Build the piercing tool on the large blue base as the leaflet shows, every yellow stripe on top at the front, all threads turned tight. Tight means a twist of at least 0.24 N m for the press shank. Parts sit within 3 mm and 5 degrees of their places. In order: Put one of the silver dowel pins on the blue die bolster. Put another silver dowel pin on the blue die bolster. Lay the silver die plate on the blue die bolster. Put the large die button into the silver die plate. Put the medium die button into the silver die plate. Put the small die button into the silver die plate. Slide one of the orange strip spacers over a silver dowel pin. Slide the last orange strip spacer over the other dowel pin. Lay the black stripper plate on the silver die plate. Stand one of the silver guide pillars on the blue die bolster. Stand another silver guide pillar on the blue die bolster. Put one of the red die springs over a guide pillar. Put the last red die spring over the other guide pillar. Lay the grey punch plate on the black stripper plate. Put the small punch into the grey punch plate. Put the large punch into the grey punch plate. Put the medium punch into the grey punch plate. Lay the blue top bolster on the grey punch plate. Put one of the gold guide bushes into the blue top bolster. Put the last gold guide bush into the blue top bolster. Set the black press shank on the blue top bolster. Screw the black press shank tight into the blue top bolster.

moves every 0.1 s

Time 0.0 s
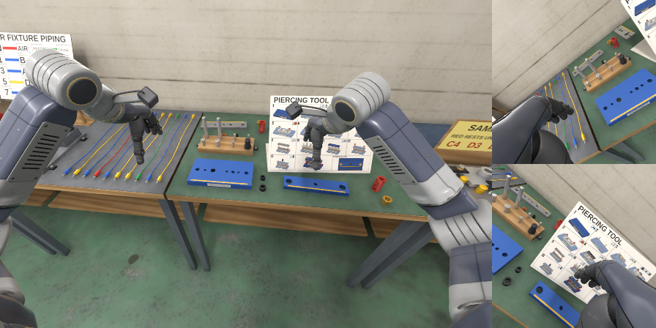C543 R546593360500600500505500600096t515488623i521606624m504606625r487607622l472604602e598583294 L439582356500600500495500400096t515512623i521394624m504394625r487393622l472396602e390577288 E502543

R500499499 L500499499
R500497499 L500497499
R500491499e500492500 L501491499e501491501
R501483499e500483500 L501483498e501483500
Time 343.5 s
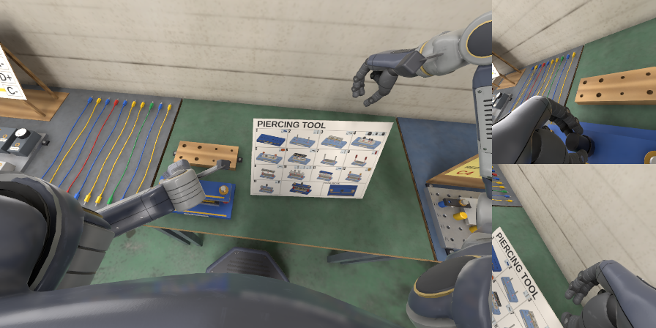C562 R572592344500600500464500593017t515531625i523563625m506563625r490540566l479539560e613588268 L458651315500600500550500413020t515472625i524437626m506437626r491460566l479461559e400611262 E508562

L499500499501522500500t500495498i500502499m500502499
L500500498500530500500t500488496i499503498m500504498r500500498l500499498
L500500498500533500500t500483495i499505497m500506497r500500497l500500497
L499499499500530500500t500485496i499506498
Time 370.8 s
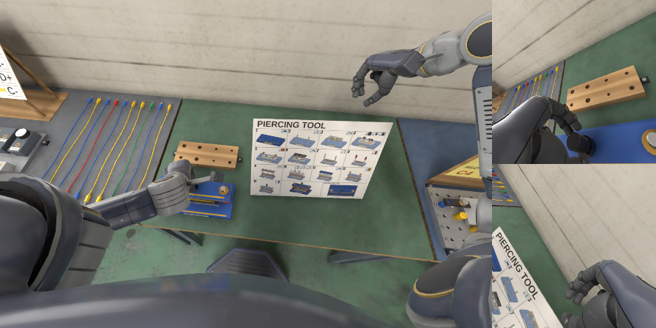C562 R572592344500600500464500593017t515531625i523563625m506563625r490540566l479539560e613588268 L457652315500600501528501404033t515477624i523429626m506430625r490460564l478459557e390601261 E508562

Lr500500502l500500501
Lt499495500i500505500m500504500r500500502l501502503
L500499499499502500500i500506500
L500499499499503500500t500495500i500506500m500505500r500500501
L501500499500504500500t500495500i500506500m500505500
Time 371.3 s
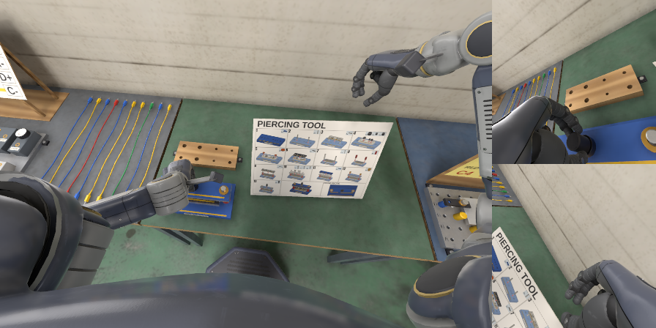C562 R572592344500600500464500593017t515531625i523563625m506563625r490540566l479539560e613588268 L457652315500600500525500403023t515473625i523435626m506435625r490460566l479461560e390600261 E508562

L500500499500506500500t501500500i500506500m500505500
L500499499500511500500t500501500i500506500m500505500
L500499498500517500500t500496499i500502499m500501500
L501500498500526500500t500489497i499504498m500502498r500499498l500499498
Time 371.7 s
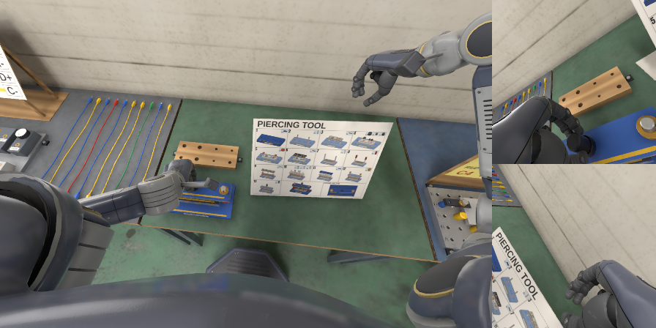C562 R572592344500600500464500593017t515531625i523563625m506563625r490540566l479539560e613588268 L458652315500600500504500400020t515472625i524438626m506438626r490460566l479461560e385593262 E508562

L501500498500533500500t501484495i499506497m500504497r500500497l501500497
L500499498500533499500t501484496i499508498l501500497
L500499499500527499500t500486496i499508498m499505498r500500497l501500497
L500499499500516499500m499506498r500500497
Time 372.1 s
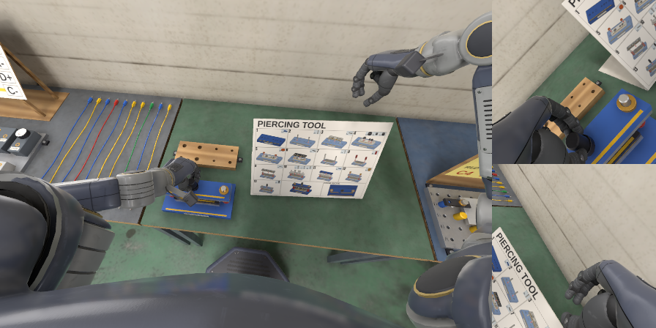C562 R572592344500600500464500593017t515531625i523563625m506563625r490540566l479539560e614588268 L458652315500600500462499408018t516470624i524438626m506437625r490460562l479461556e378573267 E508562

Lt500489497m500505498r500500497l500500498
Lt499491498i499506498m500504499r500500497l500500498
Ll500500498
L500499499t499493498i499504498m500503499
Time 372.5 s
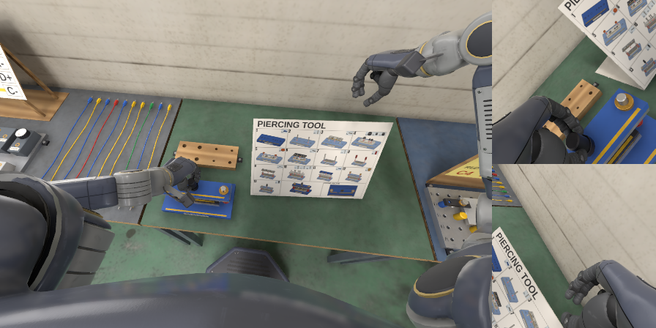C562 R572592344500600500464500593017t515531625i523563625m506563625r490540566l479539560e613588268 L458652315500600499460500408018t515470624i524438626m506437625r490460559l479461554e377570268 E508562

L500499499500498501500t500497499i500501499m500501499r500500501l500500501
L500499499500495501500t500501500i500499500m500499500
L500499499500490500500t500502500i500498501m500498500e503515496
L500499499500483500500t501503500i500497501m500497500
